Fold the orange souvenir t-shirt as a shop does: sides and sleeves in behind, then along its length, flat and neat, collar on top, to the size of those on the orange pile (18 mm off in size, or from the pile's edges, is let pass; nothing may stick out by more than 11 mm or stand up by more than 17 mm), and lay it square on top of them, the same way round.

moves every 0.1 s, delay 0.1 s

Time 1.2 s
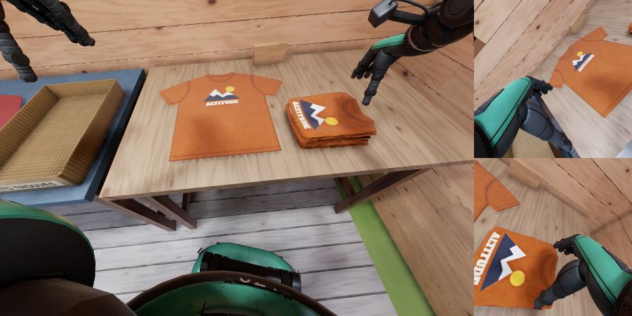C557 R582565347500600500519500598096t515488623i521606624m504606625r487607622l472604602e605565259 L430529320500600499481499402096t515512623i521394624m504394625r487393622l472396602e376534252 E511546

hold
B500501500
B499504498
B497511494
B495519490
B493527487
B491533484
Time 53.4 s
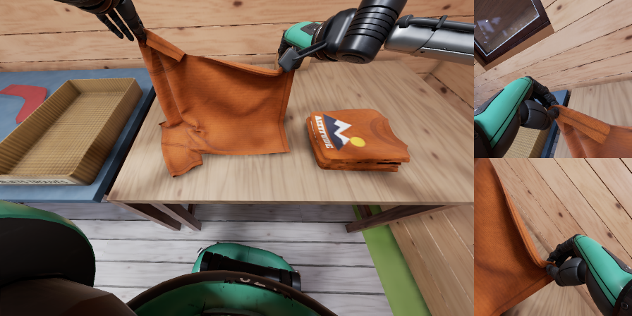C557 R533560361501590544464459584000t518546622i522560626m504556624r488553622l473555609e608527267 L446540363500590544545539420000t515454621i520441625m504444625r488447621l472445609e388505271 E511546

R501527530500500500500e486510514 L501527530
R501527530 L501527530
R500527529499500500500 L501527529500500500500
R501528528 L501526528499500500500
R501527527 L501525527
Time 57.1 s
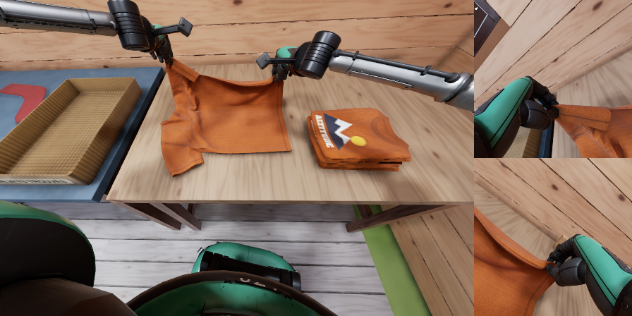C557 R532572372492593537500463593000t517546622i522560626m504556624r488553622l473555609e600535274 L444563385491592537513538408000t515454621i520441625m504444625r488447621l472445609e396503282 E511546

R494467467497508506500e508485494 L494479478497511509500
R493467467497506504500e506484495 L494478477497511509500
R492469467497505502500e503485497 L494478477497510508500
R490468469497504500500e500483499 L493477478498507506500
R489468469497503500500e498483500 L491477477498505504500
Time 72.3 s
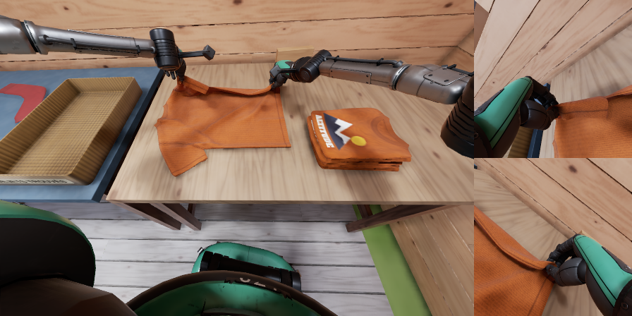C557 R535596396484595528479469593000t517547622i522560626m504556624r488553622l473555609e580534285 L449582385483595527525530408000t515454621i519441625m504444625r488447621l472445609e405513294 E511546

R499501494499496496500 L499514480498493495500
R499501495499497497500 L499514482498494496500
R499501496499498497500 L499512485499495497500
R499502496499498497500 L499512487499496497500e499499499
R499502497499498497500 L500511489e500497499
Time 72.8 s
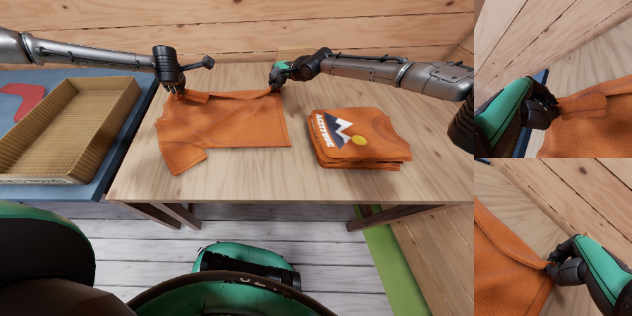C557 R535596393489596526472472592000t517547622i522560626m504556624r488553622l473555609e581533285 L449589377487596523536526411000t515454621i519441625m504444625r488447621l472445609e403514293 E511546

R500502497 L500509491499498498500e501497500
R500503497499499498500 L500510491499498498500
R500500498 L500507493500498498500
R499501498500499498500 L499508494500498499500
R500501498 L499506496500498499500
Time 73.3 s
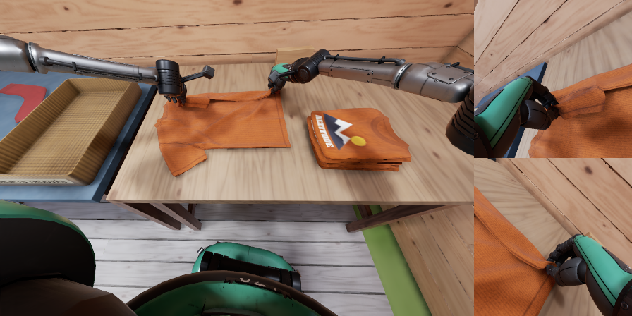C557 R535598392491597525469474592000t517547622i522560626m504556624r488553622l473555609e581533285 L449593373489597522540525412000t515454622i519441625m504444625r488447621l472445609e403514293 E511546

R500500499
hold
hold
hold
hold
R500500500
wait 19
R500500499498500499500 L500501499498500499500
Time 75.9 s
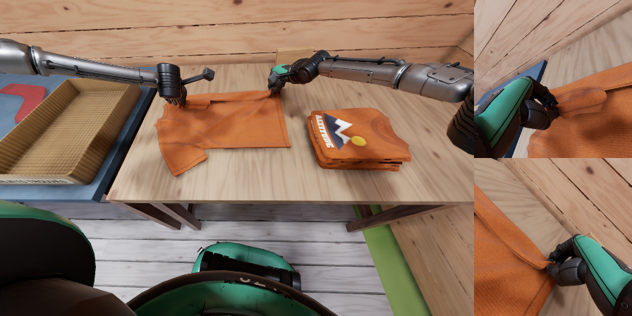C557 R535598392492597525469474591000t517547622i522560626m504556624r488553622l473555609e581533285 L449594372490597522541524412000t515454621i519441625m504444625r488447621l472445609e403514293 E511546

R500501499496500499500 L500503498496500498500
R499502498494500498500 L500505498495500497500
R499502497493500497500 L499506498494500497500
R499502497492500497500 L499507498493500497500
R499502497491500497500 L499507498493500497500
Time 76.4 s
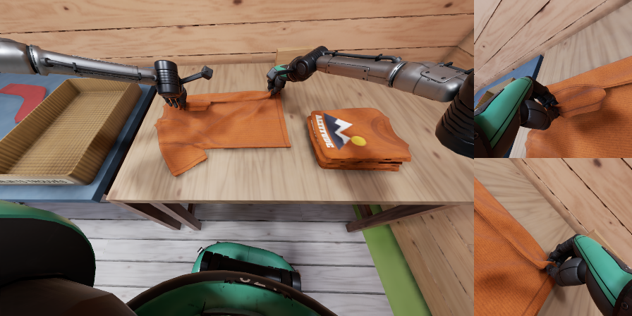C557 R535599391495599515468484593000t517547622i522560626m504556624r488553622l473555609e577534286 L448597371494599513542515410000t515454622i519441625m504444625r488447621l472445609e403515293 E511546

R500502497493500498500 L500506498494500497500
R499501498495500498500 L500504499495500498500
R500501497497500499500t501516492i498484494m500496499r500501500l500501500 L501501498t502484493i501514495m500506497r500499500l500499500
R500500497t499500499i499493498m500500501r500504500l499505500 L501500497t501499499i501506498m500500499r500495500l500495500
R502499496t498489502i499499499m500504501r500507500l500506500 L501499497t500510502i501500500m500497500r500493500l500494500
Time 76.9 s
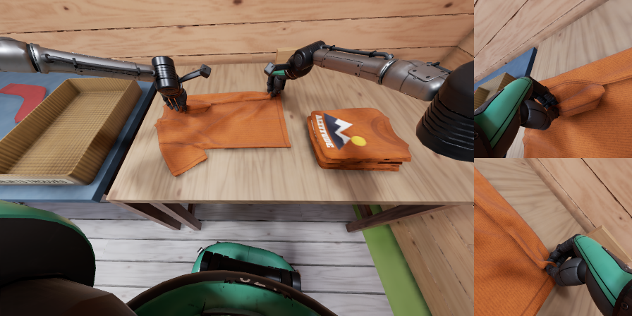C557 R535600389498600507468493594000t517546622i522560626m504556624r488554622l473556609e574535287 L449599370497600506542507409000t516455622i521441625m503444625r488446621l472444609e403515293 E511546

R502498497t498488502m500504501r500505500l500506500 L501499497t499512503l500494500
R501499497t498485502i499504500m500507501r500506500l500506500 L502499497t499515503i500496500m501494501r500494500l500494500
R501500497t499492501i500503500m500503500r500503500l500503500 L502499496t499508501i500497500m500496500r500497500
R501499496t500493500i500506500m500505500r500506500l500506500 L502499496t500506500i500495500m500494500r500495500l500494500
R501499496t500499500i500503500m500502500r500503500l500503500 L501499497t500501500i500498500m500498500r500498500l500498500
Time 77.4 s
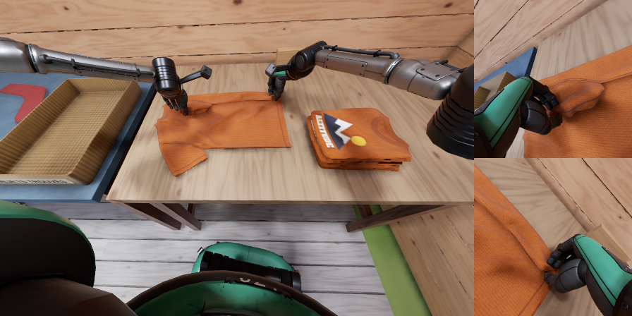C557 R535600388498600507468493594017t515530624i521562625m504562625r488562622l473564609e577534286 L450599368497600506542507409017t515470624i521438625m504437625r488438621l472435609e403515293 E511546

R501499496t500496500i500506500m500506500r500506500l500506500 L501499497t500504500i500495500m500495500r500494500l500495500
R501499497t500498500i500503500m500503500r500503500l500503500 L501499497t500502500i500497500m500498500r500497500l501498500
R502499497t500494500i500506500m500506500r500506500l500506500 L502499496t500506500i500494500m500494500r500494500l501494500
R502499497t500497500i500502500m500502500r500502500l500502500 Lt500502500i500498500m500498500r500498500l500498500
R501499497t500494500i500506500m500506500r500506500l500506500 L501500497t500506500i500494500m500494500r500494500l500494500
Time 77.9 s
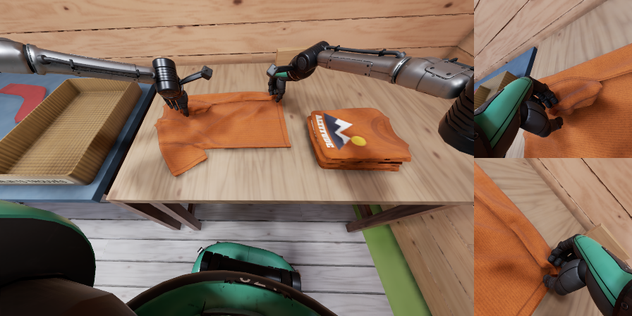C557 R536599386498600507468493594029t515525624i521569625m504569625r488570622l472571609e579533285 L450599367497600506542507410029t515475624i521431625m504431625r488431621l473429609e402515293 E511546

R500499497 L501499497
hold
R500499498t500497500m500502500r500502500l500502500
R501493498 L500494498t501502500i500499500m500499500r500499500l500499500
R501487498t500498500i500502500m500502500r500502500l500502500 L500487497t501502500i500498500m500498500r500498500l500497500
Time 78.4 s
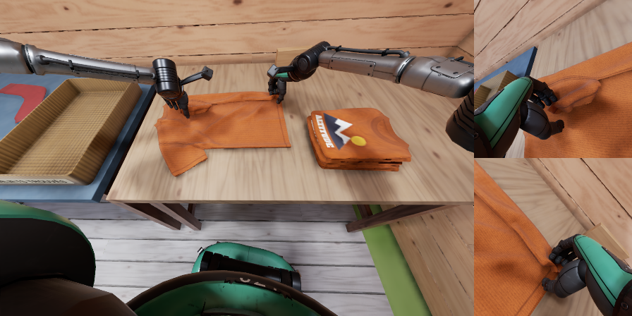C557 R536599385498600507468493594039t514520624i521573625m504574625r488574622l472576609e581532285 L450598366497600506542507410037t515479624i521427625m504427625r488426621l473425609e402514292 E511546

R500479497e505485498 L500479496
R499474496t501498500i500503500m500502500r500502500l500503500e505482498 L500474496t500502500i500498500m500498500r500498500
R500471496l500502500 L500472496t500502500i500498500m500498500r500498500l500498500
R500472496t500497500m500502500r500502500l500502500 L500472496t500503500i500498500m500498500r500498500l500498500
R500477496t500498500 L500477496r500498500
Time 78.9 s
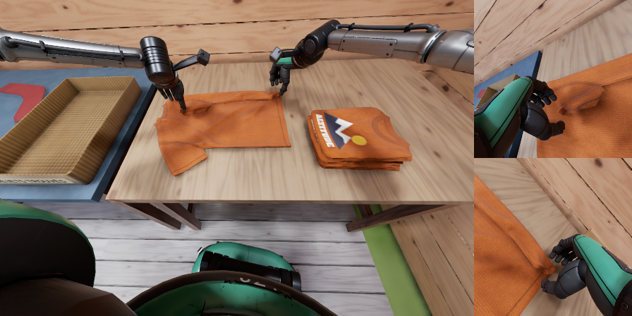C557 R536586383498600507468493594044t515518624i521577625m504576625r488577622l472579609e583524283 L451585364497600506542507409043t515482624i521424625m504424625r487423621l472421609e399511288 E511546

R500482497 L500482497
R500490498 L500490499
hold
R500500500 L500499500
hold
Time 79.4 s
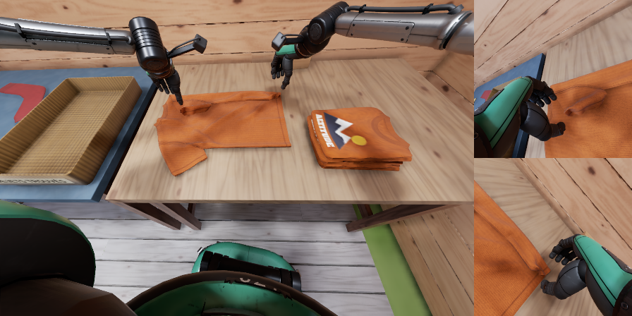C557 R536581383498600507468493594045t515517624i521577625m504577625r488578622l472579609e585521283 L450581364497600506542507409045t515484624i521423625m504423625r487422621l472420609e398509287 E511546

hold
R497508504498503500500 L505509509498500499500
R494517508496506499500 L510518519497500498500
R493522511495508499500 L512524523496500498500
R494521510496508498500 L511522521496500498500
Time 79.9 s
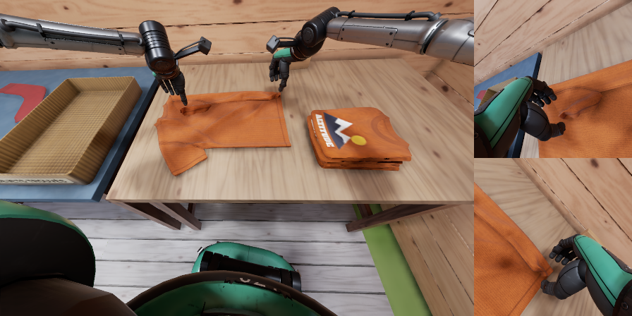C557 R535587385499600502474498597045t515517624i521577625m504577625r488578622l472579609e578525285 L454586369499600503542503409045t515484624i521423625m504423625r487422621l472420609e404510292 E511546

R495518507496508499500 L508519515496500498500
R496516504496508499500 L506517509496500497500
R499514502497505499500 L504516504
R499514500499502499500 L503515502
R500514499 L501514500500500500500
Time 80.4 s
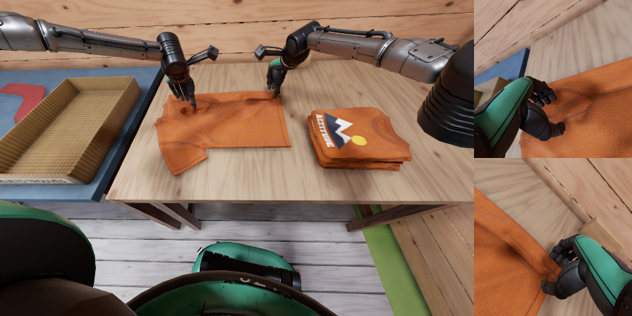C557 R533595387500600497484503599045t515517624i521577625m504577625r488578622l472579609e570530288 L457596374502600497542497409045t515484624i521423625m504423625r487422621l472420609e410513297 E511546

R500513499e497503500 L501513498
R500510499 L501511498
R500507498 L501508498
R500505497 L501505497
R500502497 L502502497
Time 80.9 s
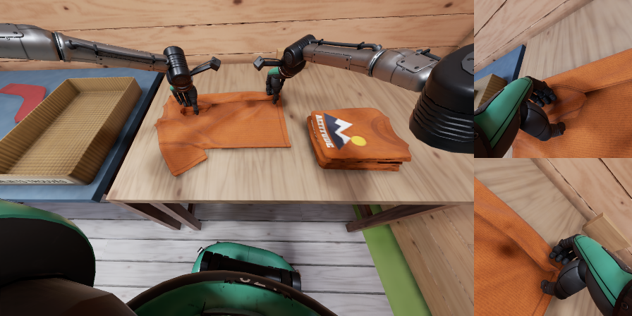C557 R533601386501600497484503599045t515517624i521577625m504577625r488578622l472579609e569532288 L457601373502600497542496409045t515484624i521423625m504423625r487422621l472420609e411515298 E511546

R501499497 L503500496
R501499496 L503499495
R500499495 L504499494
R500500494 L504500494
R501500493 L505500493
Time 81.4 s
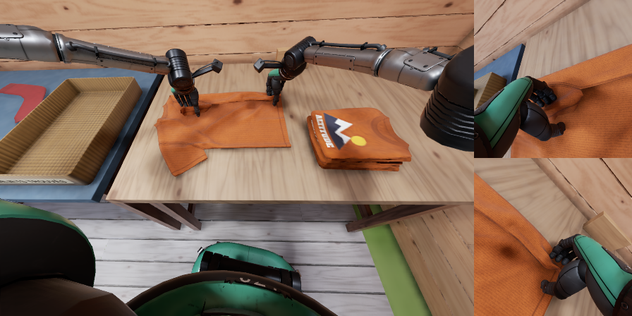C557 R533601385500600497484503599045t515517624i521577625m504577625r488578622l472579609e572530287 L459601371502600497542497409045t515484624i521423625m504423625r487422621l472420609e411514298 E511546

R501500493 L505500492
R500499492 L506499491
R501499492 L505500491
R501499491 L506499491
R501500491 L506500490
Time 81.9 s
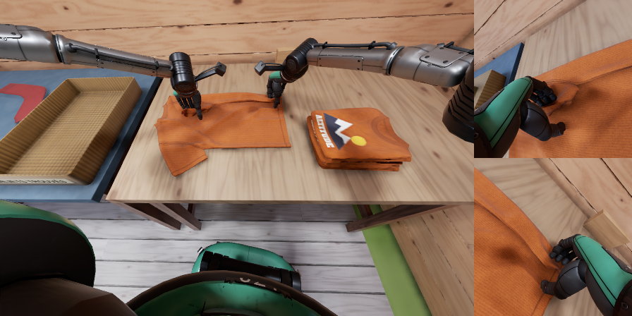C557 R534601381501600497484503599045t515517624i521577625m504577625r488578622l472579609e576528286 L461601366502600497542497409045t515484624i521423625m504423625r487422621l472420609e410514298 E511546

R501500490 L506499489
R501500490 L506500489
R500500490e509497497 L506500489
R500500490e510500497 L506500488
R500500489e511500496 L505500488
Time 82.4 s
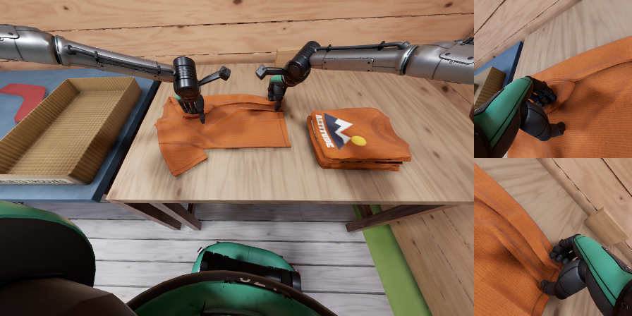C557 R534601376500600497484503599045t515517624i521577625m504577625r488578622l472579609e581526285 L465601361502600497542497409045t515484624i521423625m504423625r487422621l472420609e410513298 E511546

R501499489 L505500488
R501499489 L505499488
R501500489 L504500488
R500500489 L504500489
R500500489 L503500489
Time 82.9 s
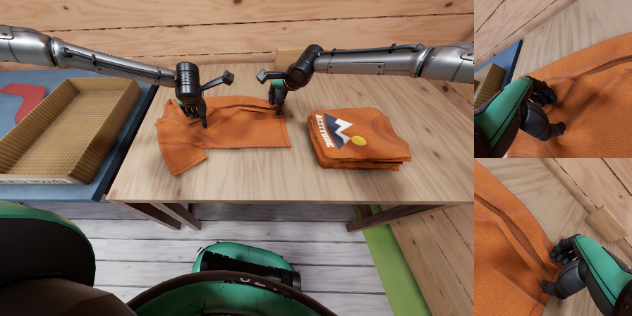C557 R534601371500600497484503599045t515517624i521577625m504577625r488578622l472579609e585524283 L467601355502600497542497409045t515484624i521423625m504423625r487422621l472420609e410512297 E511546

R500500489 L502499488
R500499489 L501499488
R500498489 L501499489
R500497489 L501498490
R500493490e505490496 L499493489
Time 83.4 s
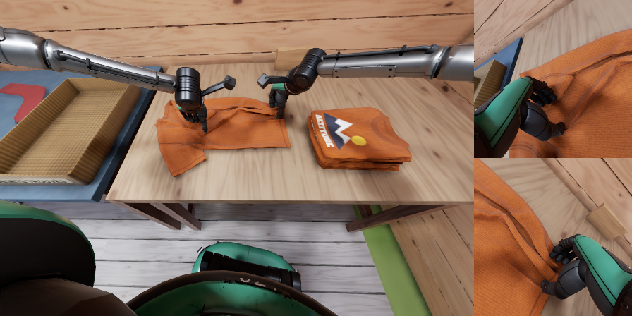C557 R534600365501600497484503599045t515517624i521577625m504577625r488578622l472579609e589522281 L468601350502600497542497409045t515484624i521423625m504423625r487422621l472420609e409512296 E511546

R500488489 L498487489
R499482488 L498481489
R499479487 L498478488
R500477488 L498476488
R500478488 L497478489e488496489
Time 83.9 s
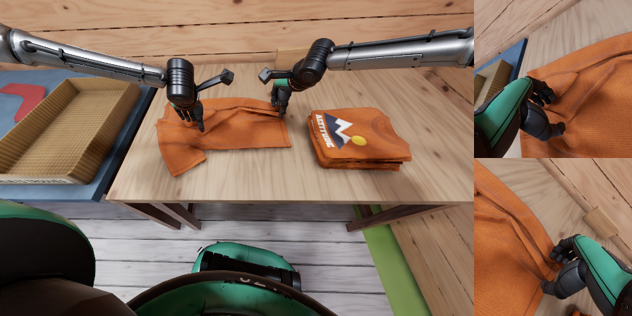C557 R534592359500600497484503599045t515517624i521577625m504577625r488578622l472579609e593516277 L467592344502600497542497409045t515484624i521423625m504423625r487422621l472420609e404508292 E511546

R500485492 L498485493e492499493
hold
hold
hold
hold
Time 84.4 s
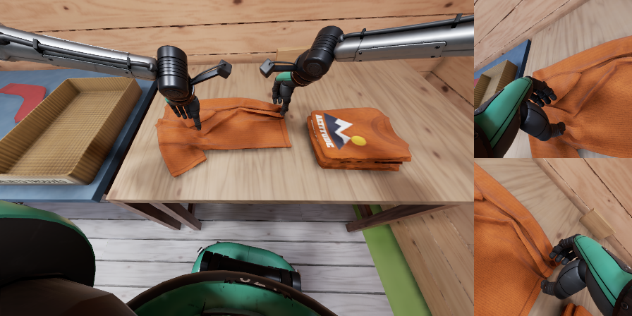C557 R534588357500600497484503599045t515517624i521577625m504577625r488578622l472579609e594514276 L466588342502600497542497409045t515484624i521423625m504423625r487422621l472420609e402508290 E511546

R500499501500501500500t500501500r500499500l500499500 L496499504501501500500t500499500r500501500l500501500
R500499502501501500500t500506500i500498500m500499500r500497500l500497500 L491499509t500497500i500502500m500502500r500503500l500502500
R500500504502501500500t500502500m500498500r500498500l500498500 L486500514502502501500t500495500m500501500l500503500
R500501504503501500500t500506500i500497500r500496500l500496500 L484500516503503501500t501487498i500506499m500503499r500505500l500505500
R500500505503502500500t501515497i500492499m500495499 L482500518503504501500t500497500i500504500m500504500l500503500
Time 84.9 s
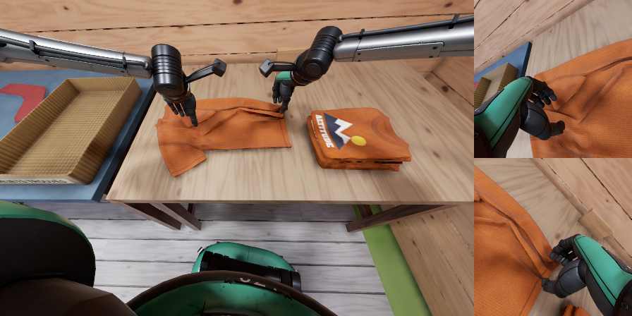C557 R534588359500600499486501599040t515520624i521575625m504576625r488575622l472577609e594514276 L462588347501600499539499408038t515478624i521426625m504424625r487425621l472424609e399509288 E511546

R500500505504502501500t500504500i500496500m500496500r500495500l500496500 L481499520503504501500t500494499i500504500m500503500r500505500l500505500
R500500507504502501500i500496500m500495500r500496500l500496500 L479500523504504502500t499502501i500500501m500500501r500502500l500501500
R500501507504502501500t499498502i500497501m500496501r500495500l500495500 L479500524505504502500t499498500i500504500m500504500r500505500l500505500
R500500509505502500500t500501501m500496501r500495500l500495500 L478501526505505502500i500504500r500504500l500505500
R500501509505502500500t500503500i500496500m500495500r500495500l500495500 L478501526505505501500t500497500i500505500m500507500r500505500
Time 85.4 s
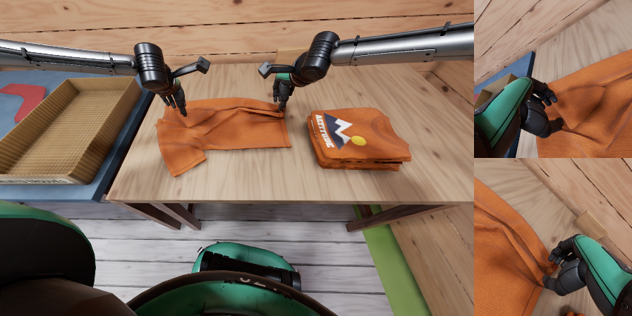C557 R534589363499600506489494599027t515526625i521568625m504569626r488568622l472570609e593515277 L451589359498600506532506405029t515474624i521431625m504430625r487432621l472430609e395512285 E511546

R500501509505502500500t500505500i500495500m500494500r500495500l500495500e496499502 L478501527505506502500t500497500i500504500r500505500l500505500
R500502509505503501500t500505500i500495500m500494500r500495500l500495500 L479502527505505502500t500497500i500504500m500504500r500505500l500506500
R501503511504502501500i500495500m500495500r500495500l500495500 L479503529504504501500t500497500i500505500m500505500r500505500l500506500
R501505512503502500500t500505500i500495500m500494500r500495500l500495500 L480505530503503501500t500497500i500505500m500505500r500505500l500506500
R501508512502501500500m500497500r500496500 L482509529t500497500i500505500m500505500r500504500
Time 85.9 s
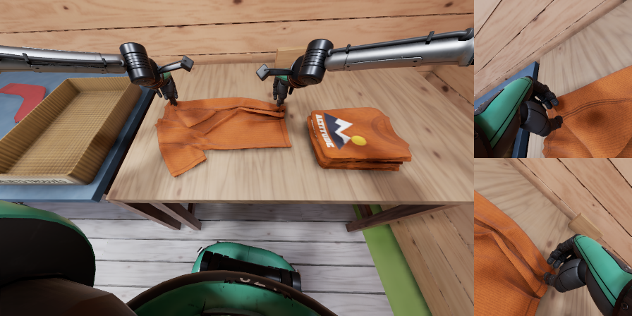C557 R534590368499599513493487599014t515532625i521561625m504561626r488560622l472562609e591516278 L441590374497599513524513404017t515470624i521438625m504437625r487439622l472438610e394514285 E511546

R501511511t501509498i500495499m500497499r500497500l501497500 L486513526t500497500i500505500m500505500r500503500
R501512508t500502500i500498500m500498500 L491514518t500496500m500504500
R500512504t500506498i500497499m500497499 L496513509t500496500m500503500
R500512501t501512496i500493498m500495499 L498513502t500496500
R500512500t499499500i500500501m500499500 L499511500t500495499i500504499m500502500
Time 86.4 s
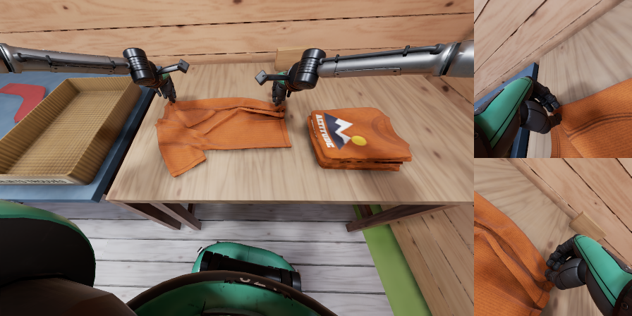C557 R535596372499599514493486599000t516541623i521555624m504556625r488557622l473559609e589521280 L436597382497599513524513404007t515465624i521443625m504443625r487442622l472440609e398516289 E511546

R500511500t499495502i500502501 L500511500t501489496i500508497m500504498r500503500l500502500
R500510500m500502501 L500509501t500499500i500501500m500501500r500502500
R501509500t500497501 L500509500i500497501m500499500r500499500l501500500e503500503
R501507500 L500507500r500498500e503498503
Lt500502501l500499500e504497501
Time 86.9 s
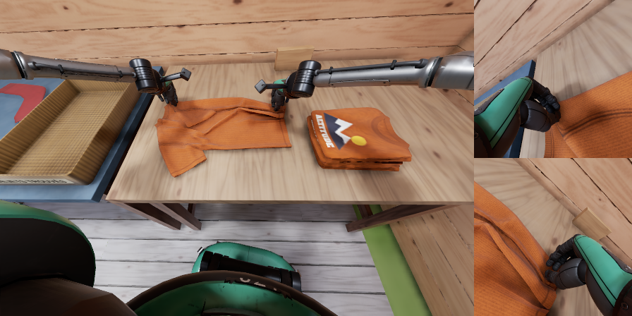C557 R535601372499599514493486599005t515537624i521557625m504557625r488557622l473559609e588524281 L436602382497599513524514404003t515462624i521444625m504444625r487443622l473441610e399517291 E511546

hold
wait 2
Rt500499500
hold
R500501500499500500500 L500501500499500499500
R500501500496500500500t500499501e494497503 L500502500496500499500
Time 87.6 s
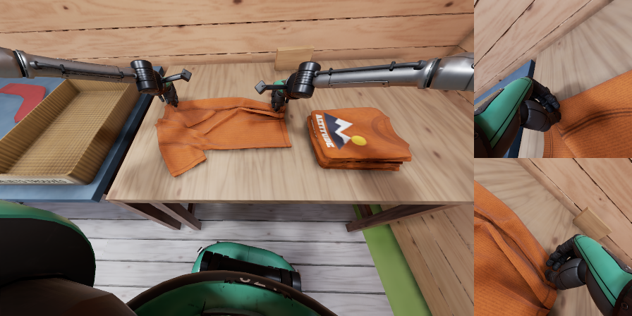C557 R535601372499599514493486599005t515537624i521557625m504557625r488557622l473559609e588524281 L436602382497599513524513404004t515463624i521444625m504443625r487442622l472441610e400516291 E511546

R499501501495500499500e492496503 L500503501495500499500
Rt500498501
R500502501499500500500
R501501502 L499501501t500501500
R500501503t500498500 L499501502
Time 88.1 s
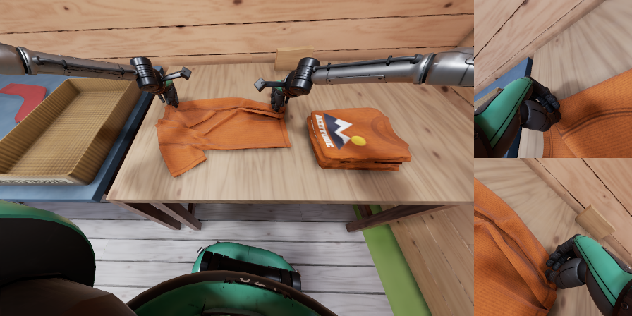C557 R535601373499600509493491599005t515537625i521557625m504557625r488557622l473559609e586523282 L436603382498600509524509403004t515462624i521444625m504443625r487442622l472441610e401516292 E511546

R500501504 L499501503t500502500
R500501506 L499501503t500502501
R501501507 L499501504i500499500
R501501508 L499501504
R500502508 L499501505t501500500
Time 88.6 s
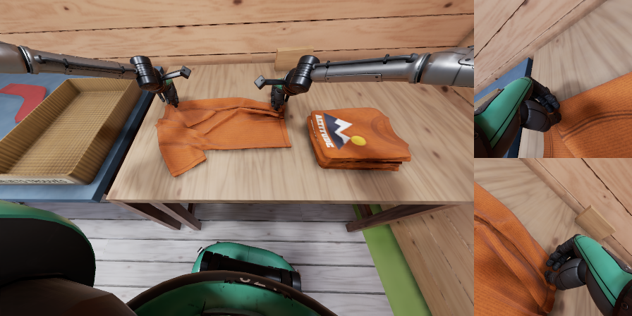C557 R535601375499600509493491599006t515535625i521557625m504557625r488557622l473559609e585524283 L436603384498600508524509403006t514465625i521443625m504443625r487442622l472441610e402516293 E511546

R500501510 L498501506
R500501510t500501500 L498501507t501499500
R501501511 L498501507
R501501512500500500500 L498501507
R501501514 L498501507
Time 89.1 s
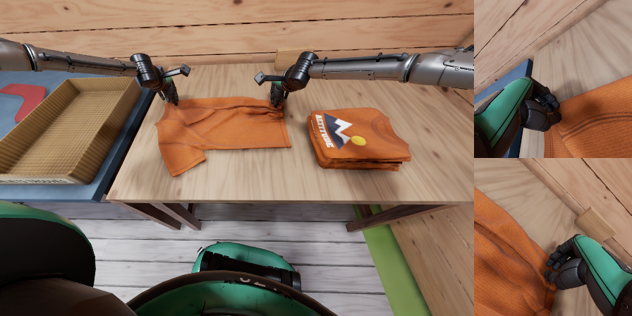C557 R535601380499600509493491599006t515536625i521557625m504557625r488557622l473559609e582527285 L435603387498600508524509403006t515464625i521443625m504443625r487442622l472441610e403516294 E511546

R501501514t501501500 L498501508t500499499
R501501515 L498501509
R501502516 L498501510
R501502516t500501500 L498501510
R502501517 L497501510t501499500
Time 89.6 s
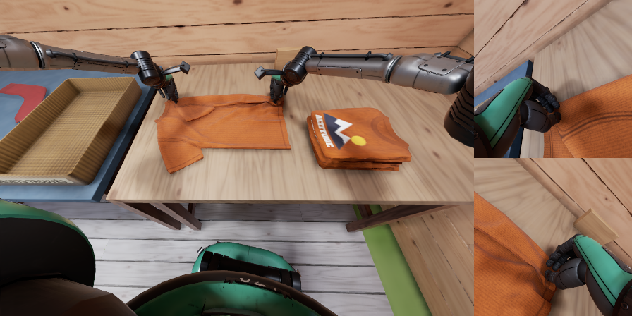C557 R536601387499600508493491599005t515537625i521557625m504557625r488557622l473559609e576531287 L434603391498600508524509403005t515464624i521443625m504443625r487442622l472441610e406517296 E511546

R502501518 L498500510
R501501520 L497500511
R501501517 L498500510
hold
Rt500501499
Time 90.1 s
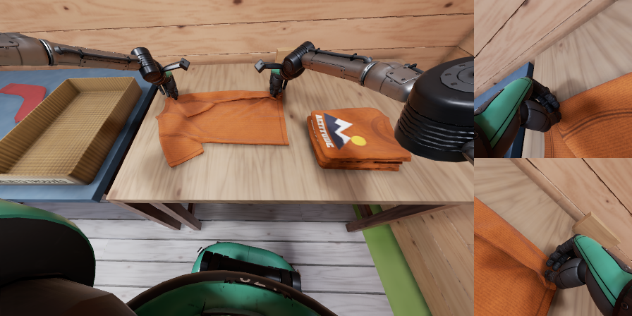C557 R536601395499600508493492599005t515537625i521557625m504557625r488557622l473559609e567537288 L433603395498600508524509403005t516463624i521443625m504443625r487442622l472441610e408518298 E511546

Lt500499500
hold
Lt499500501
hold
L499501500
L499502501
Rt499500501
R500501501
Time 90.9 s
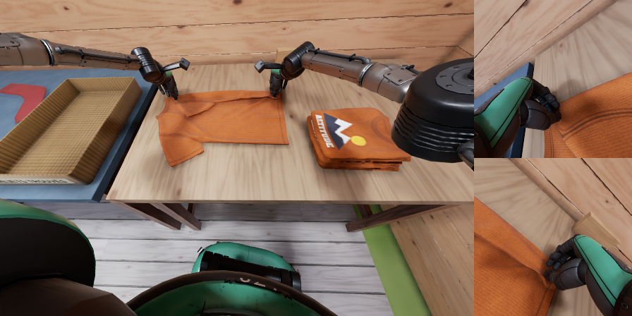C557 R536601395499600509493491599005t515537624i521557625m504557625r488557622l473559609e567537289 L433603395498600509524509403005t515463625i521443625m504443625r487442622l472441610e408518298 E511546

hold
Lt500501499
hold
R500500500 L499501500
R500497500 L500498500
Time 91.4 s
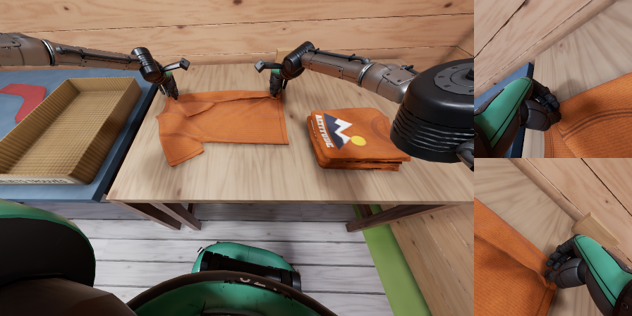C557 R536601395499600509493491599005t515537625i521557625m504557625r488557622l473559609e566537289 L433603395498600509524509403005t515463624i521443625m504443625r487442622l472441610e408518298 E511546

R500492500t500499499 L500493500
R500487499 L500489500t499500500
R500484498 L500486498
R500482497 L500483497
R500482497t500499501i500501500m500502500r500501500l500501500 L500481497t500501500i500499500m500498500r500499500l500498500
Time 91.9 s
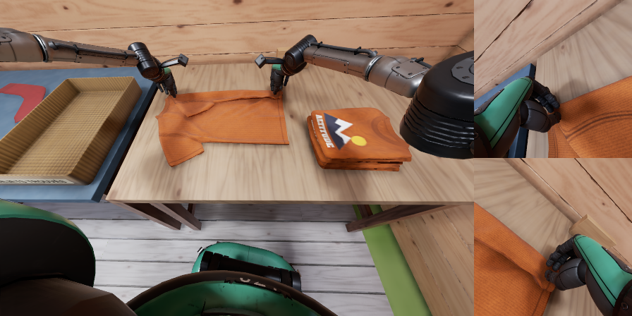C557 R536596394499600509493491599006t515536624i521557625m504557625r488557622l473559609e569533288 L433599395498600509524509403005t515463624i521443625m504443625r487442622l472441610e407515296 E511546

R500482496499500500500 L499479496
R499483492499501500500t500497500i500503500m500504500r500504500l500504500 L499477493500501500500t500504500i500497500m500496500r500496500l500496500
R500483487498502500500i500503500r500503500 L498474488i500497500r500497500
R500483481498502500500t500497500i500504500m500503500r500504500l500504500 L496473480500501500500t500505500i500495500m500495500r500495500l500496500
R500483474498502500500t500497500i500504500m500503500r500503500l500503500 L494471473500501500500l500496500
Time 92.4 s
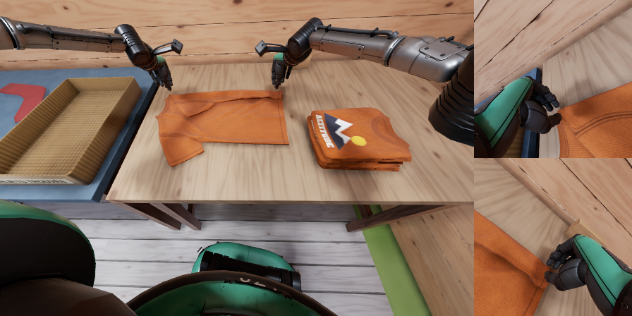C557 R536588390500600507495493600012t515534624i521560625m504561625r488561622l473563609e576526286 L432587391498600509523509403012t514467624i521440625m504440625r487439622l472437610e401511290 E511546

R500484468498502500500t500496500i500504500m500504500r500504500l500503500 L492471467500502500500t501504500i500496500m500496500r500496500l500496500
R500484462497502500500t500496500i500504500m500504500r500504500l500503500e527475486 L491470462t501504500i500496500m500496500r500496500l500496500
R500486458497502500500t500496500l500503500e526474484 L490470457499501500500t500505500i500496500m500496500r500496500l500496500
R500487455t500496500i500503500m500503500r500503500l500504500 L488471454499501500500i500496500m500496500r500496500l500496500
R500489454498501500500t501496500i500503500m500503500r500503500l500504500 L488473452t500504500i500496500m500496500r500496500l500496500
